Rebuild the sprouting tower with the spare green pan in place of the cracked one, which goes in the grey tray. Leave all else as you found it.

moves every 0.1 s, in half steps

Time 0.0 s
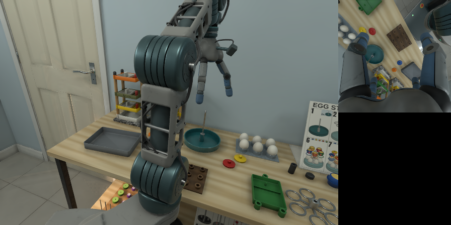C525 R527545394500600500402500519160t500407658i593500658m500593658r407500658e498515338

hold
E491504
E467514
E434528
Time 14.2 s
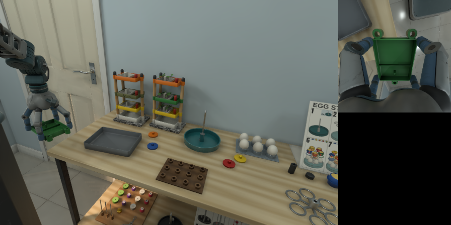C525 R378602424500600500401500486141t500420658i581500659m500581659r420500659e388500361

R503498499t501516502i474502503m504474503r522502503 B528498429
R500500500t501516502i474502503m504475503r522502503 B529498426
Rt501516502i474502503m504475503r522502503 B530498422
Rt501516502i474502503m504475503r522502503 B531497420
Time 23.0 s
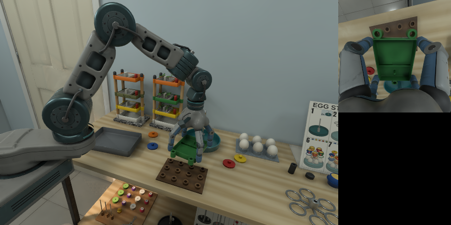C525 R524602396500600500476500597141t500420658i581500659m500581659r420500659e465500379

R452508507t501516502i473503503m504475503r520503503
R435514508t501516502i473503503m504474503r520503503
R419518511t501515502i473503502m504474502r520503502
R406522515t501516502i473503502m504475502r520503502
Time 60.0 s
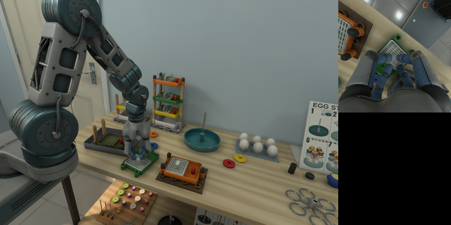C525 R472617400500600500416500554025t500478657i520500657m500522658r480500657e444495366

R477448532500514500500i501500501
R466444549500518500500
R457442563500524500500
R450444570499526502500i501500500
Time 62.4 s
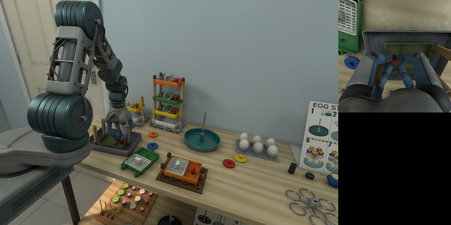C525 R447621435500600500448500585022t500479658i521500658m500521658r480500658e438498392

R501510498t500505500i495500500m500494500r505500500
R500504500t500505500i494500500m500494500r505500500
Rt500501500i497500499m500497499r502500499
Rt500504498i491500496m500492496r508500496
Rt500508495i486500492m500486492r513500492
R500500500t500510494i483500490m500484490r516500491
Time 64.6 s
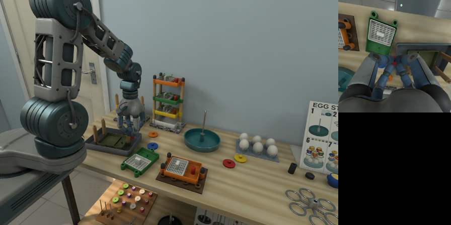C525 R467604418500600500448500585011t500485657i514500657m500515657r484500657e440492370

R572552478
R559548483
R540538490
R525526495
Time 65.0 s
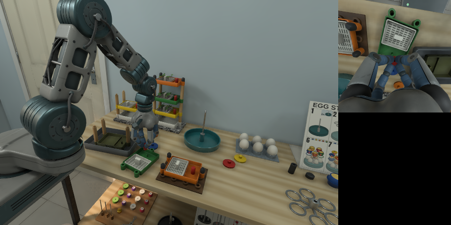C525 R479614414500600500448500585011t500485657i514500657m500515657r484500657e449497375

R511514498
R503504499
hold
hold
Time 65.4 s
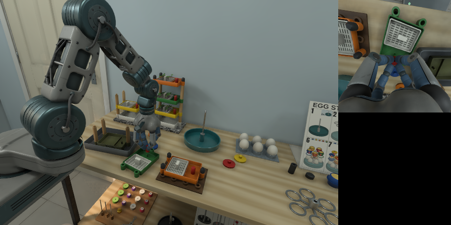C525 R481616413500600500448500585011t500485657i514500657m500515657r484500657e450497376

hold
R500504500e502510497
R500508500e503508499
R498510499
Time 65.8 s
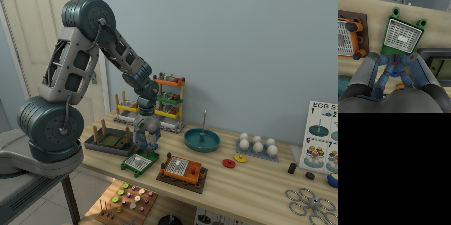C525 R481617413500600500448500585011t500485657i514500657m500515657r484500657e450498376

R499512502
R498512499
R501510498
R500510500
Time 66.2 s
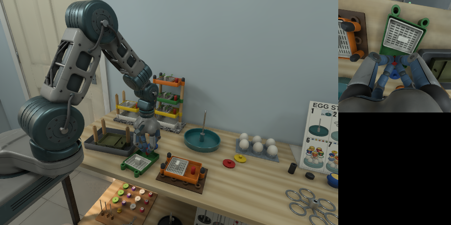C525 R481620413500600500448500585011t500485657i514500657m500515657r484500657e451499377

R499510502t500508496i484500491m500485492
R500510500
R500510500
R500510500
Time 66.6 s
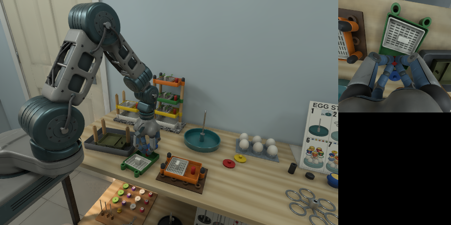C525 R481622413500600500448500585011t500485657i514500657m500515657r484500657e452500378

R500510500
R500506500
R500502500
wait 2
Rt500504498i492500496m500493496r508500496
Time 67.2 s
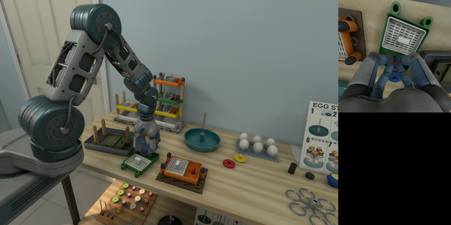C525 R481623413500600500448500585011t500485657i514500657m500515657r484500657e453501379

R500498500t500500501i499500500m500500501r499500500
Rt500498500i502500500m500502500r498500500
R500498500t500496500i504500500m500504500r496500500
R500490500m500503499
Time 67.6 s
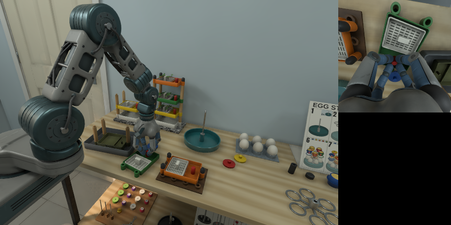C525 R481623413500600500448500585018t500482657i517500658m500518658r481500657e453501379

R500478500t500501500i499500500m500499500r501500500
R499468502t500496500i506500500m500505500r496500500
R497462505
R488454511t500495500
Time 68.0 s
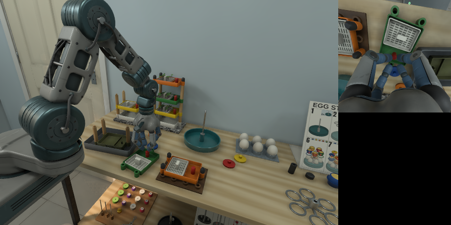C525 R480615414501600500448500585025t500478657i522500658m500522658r478500657e450498376

R477446521
R463438535499498502500r499500500
R452436545
R443440551
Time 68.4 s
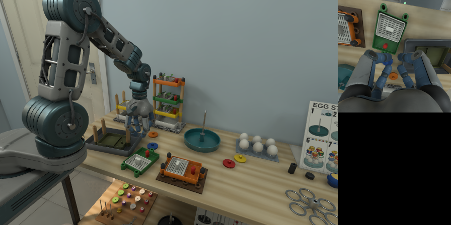C525 R472602422500600500447500585028t500476657i524500658m500524658r476500657e443493373

R436448554
R437470550
R441490540
R455506528
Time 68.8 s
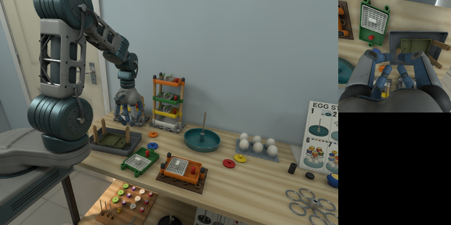C525 R458596432500600500447500585028t500476657i524500658m500524658r476500657e437492375

R470514516
R487510506
hold
R500500500
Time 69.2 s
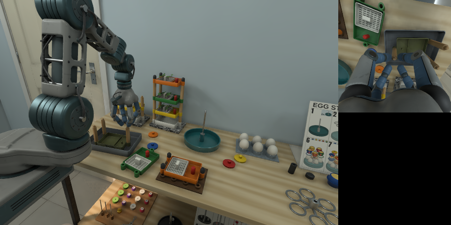C525 R456598433500600500447500585028t500476657i524500658m500524658r476500657e437492377

hold
R500502500
R501512498
R503522499500502500500
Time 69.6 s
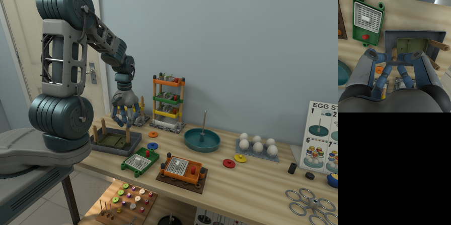C525 R456600433500600500447500585028t500476657i524500658m500524658r476500657e437492377

R502530501
R500532500
R500528500
R500522500t500505500i493500500m500494500r506500500
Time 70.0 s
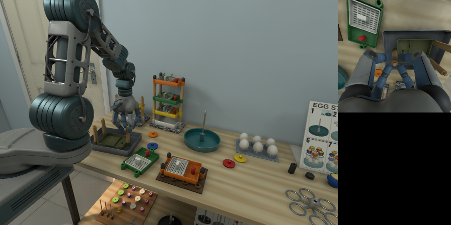C525 R456606433500600500448500585028t500476657i524500658m500524658r476500657e439493381

R500514500t500511500i488500500m500488500r512500500
R500508500t500511500
Rt500503499i494500498m500494498r505500498
Rt500504496i490500494m500490494r509500494
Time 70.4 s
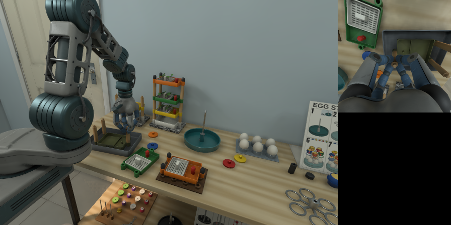C525 R456608433500600500448500585014t500483658i517500659m500517658r483500658e439494383

Rt500508494i484500490m500485490r515500490
Ri485500491
R500498500i486500492m500487492r514500492
R500488500m500487493r513500493
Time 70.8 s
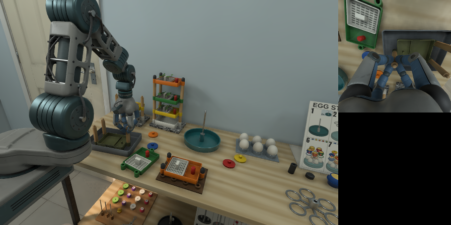C525 R456607433500600500448500585013t500484656i516500657m500516657r484500657e439494383

R500478500
R501470496
R503466492
R510468473
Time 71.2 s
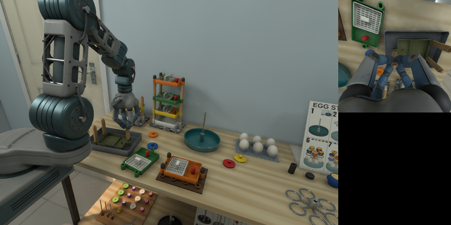C525 R457601432500600500448500585013t500484656i516500657m500516657r484500657e438492378

R517474452
R524480427
R529486411
R532494404
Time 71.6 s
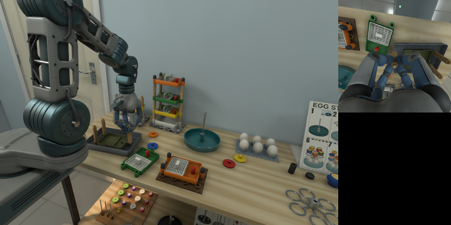C525 R462597415500600500448500585013t500484656i516500657m500516657r484500657e435490365

R536502401
R536508401
R533514405
R531522415
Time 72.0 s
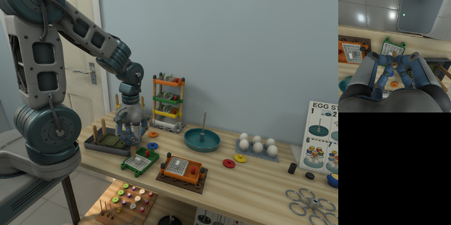C525 R470599394500600501448499585013t500484656i516500657m500516657r484500657e432489352

R527526429e505504474
R520524451
R511520469
R505512489
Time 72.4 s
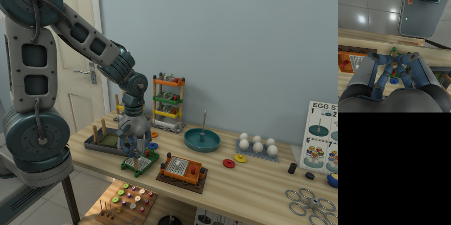C525 R473604385500600500448500585013t500484656i516500657m500516657r484500657e434490349

hold
R500500500
hold
hold
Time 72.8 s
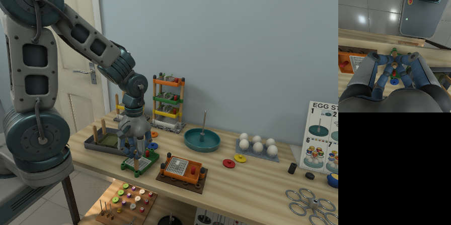C525 R473605385500600500448500585013t500484656i516500657m500516657r484500657e434490349

R500504500
R500510500
R500512500
R499510502
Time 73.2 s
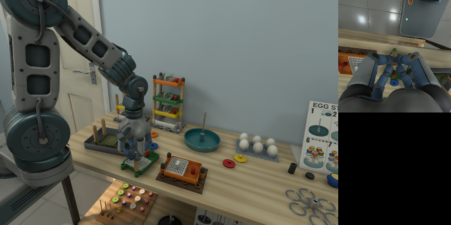C525 R473607385500600500448500585013t500484656i516500657m500516657r484500657e435491350

R499508502
R500510500
R501512498
R500510500
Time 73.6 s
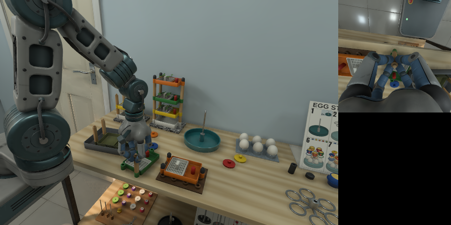C525 R473609385500600500448500585013t500484656i516500657m500516657r484500657e437491351

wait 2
R500502500
hold
Rt500505498i489500494m500490495r510500495
Rt500502499i496500498m500497498r504500498
R498500499t500499500i501500500m500501500r499500500
Rt500497500i503500500m500503500r497500500
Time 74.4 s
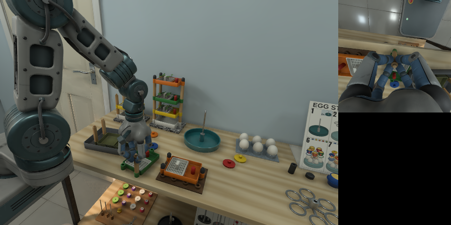C525 R473609385500600500448500585015t500483656i517500657m500517657r483500657e437491352

R500498500t500495500i505500500m500505500r495500500
R500490500m500504500
R500476500i505500500m500504500
R500464500t500498500r497500500
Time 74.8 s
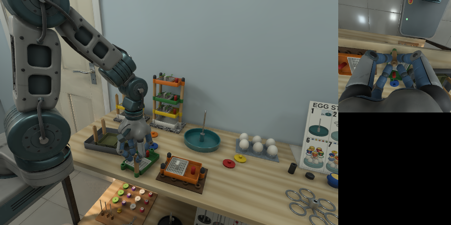C525 R473606385500600500448500585024t500479656i521500657m500522657r478500657e435491350

R498456503t500498501m500502500
R489458514
R475466527
R457472548
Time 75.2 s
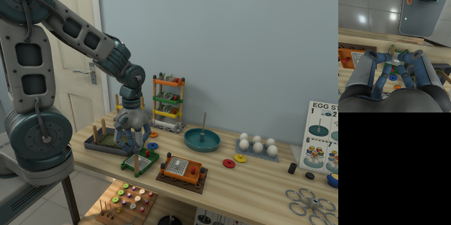C525 R470598387500600500448500585028t500477657i523500657m500523657r476500657e430489346

R441474564
R432480575
R427486576
R424492577
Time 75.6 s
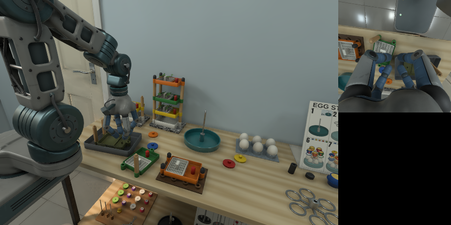C525 R456593403501600500448500585028t500476657i523500657m500523657r476500657e429489348

R423496574
R421500573
R418502571
R415504569
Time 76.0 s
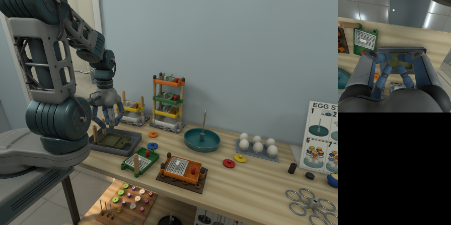C525 R439593418501600500448501585028t500476657i523500657m500523657r476500657e431489358

R415508564
R422514554e491506558
R428518544
R448520526
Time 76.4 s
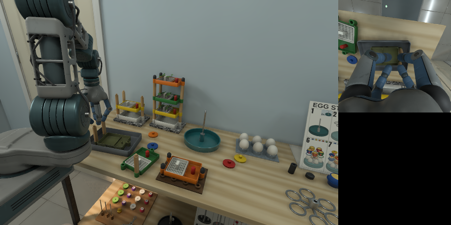C525 R422596430501600499448501585028t500476657i524500657m500523657r476500657e429490372

R468518520
R487510508
hold
hold
